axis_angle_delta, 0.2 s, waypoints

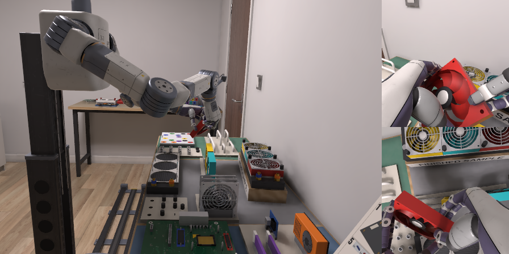R 547 92 1039, -34 69 -64, 61 -35 -71, 25, tips 16 26 124, 24 67 125, 7 66 125, -10 42 56, -22 42 51. L 551 151 1012, 59 -40 -70, -71 -67 -23, 96, tips 16 19 119, 21 -113 120, 4 -111 123, -13 -111 120, -27 -101 104. Base. Camera 419 -1158 1299, 5 97 -22, 100 -4 3

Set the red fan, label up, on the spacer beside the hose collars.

right position: 0.0 0.1 0.0; rotation: -0.96 -0.02 0.29 0.2; gripper: 4.3; thumb: -0.1 -0.8 0.0; index: 0.0 1.1 0.0; middle: 0.0 1.1 0.0; ring: 0.0 -0.3 0.3; little: 0.1 -0.2 0.5
left position: 0.1 -0.1 0.1; rotation: 0.95 -0.03 0.30 0.7; thumb: -0.2 -1.0 0.2; index: 0.0 1.7 0.5; middle: 0.0 0.8 0.1; ring: 0.1 0.5 0.1; little: -0.1 -0.3 -0.2
base: 0.0 0.0 0.0
